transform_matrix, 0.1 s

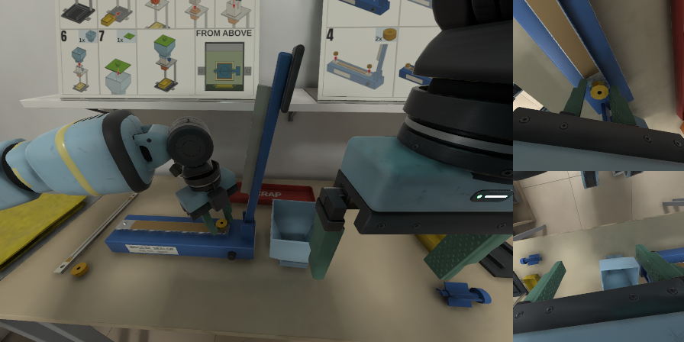R 346 -120 988, 0 0 -100, 0 100 0, 110. L 526 84 831, 0 -13 -99, 70 -71 9, 36. Base. Camera 255 0 1152, 84 0 -54, 0 -100 0
right matrix: -1.000 0.000 0.000 0.346 0.000 1.000 0.000 -0.120 0.000 0.000 -1.000 0.988; gripper: 0.110
left matrix: 0.711 0.703 0.000 0.526 0.697 -0.705 -0.128 0.084 -0.090 0.092 -0.992 0.831; gripper: 0.036
base: 0.000 0.000 0.000

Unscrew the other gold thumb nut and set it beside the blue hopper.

right matrix: -1.000 0.000 0.000 0.346 0.000 1.000 -0.001 -0.120 0.000 -0.001 -1.000 0.988
left matrix: 0.771 0.637 0.007 0.526 0.632 -0.764 -0.129 0.084 -0.077 0.103 -0.992 0.831
